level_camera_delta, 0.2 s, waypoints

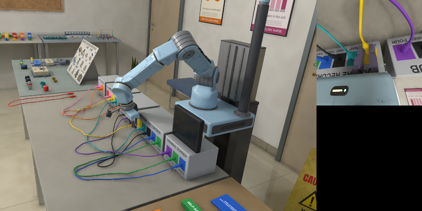R -90 571 1186, 22 97 12, -49 0 87, 11. Base. Camera 630, 2 37 93, 100 -7 0

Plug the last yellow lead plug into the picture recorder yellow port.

R505499503500500500489 B500500500
